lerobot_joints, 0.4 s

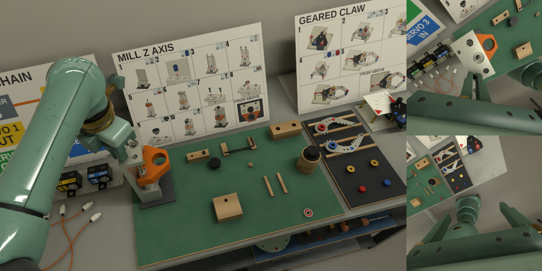R joints 140 42 -103 101 -99 124 -164, 423 -199 426, 0 0 -100, 0 -100 0, 110. L joints 103 77 -89 88 131 -118 -161, 453 513 239, 0 0 -100, -53 -85 0, 9. Torso joints 326. Base. Camera 137 304 737, 58 5 -82, -2 -100 -7
{"right_j1.pos": 139.7, "right_j2.pos": 41.5, "right_j3.pos": -102.9, "right_j4.pos": 101.3, "right_j5.pos": -99.3, "right_j6.pos": 123.8, "right_j7.pos": -164.2, "right_grip.pos": 100, "left_j1.pos": 103.1, "left_j2.pos": 76.7, "left_j3.pos": -89.4, "left_j4.pos": 87.5, "left_j5.pos": 131.0, "left_j6.pos": -118.4, "left_j7.pos": -161.0, "left_grip.pos": 8, "t1.pos": 326.4, "forward.pos": 0.0, "left.pos": 0.0, "turn_left.pos": 0.0}

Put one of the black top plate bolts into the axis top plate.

{"right_j1.pos": 139.8, "right_j2.pos": 41.5, "right_j3.pos": -102.9, "right_j4.pos": 101.2, "right_j5.pos": -99.3, "right_j6.pos": 123.9, "right_j7.pos": -164.2, "right_grip.pos": 100, "left_j1.pos": 102.8, "left_j2.pos": 76.9, "left_j3.pos": -89.5, "left_j4.pos": 87.8, "left_j5.pos": 130.7, "left_j6.pos": -117.9, "left_j7.pos": -161.3, "left_grip.pos": 21, "t1.pos": 326.3, "forward.pos": 0.0, "left.pos": -0.1, "turn_left.pos": 0.0}
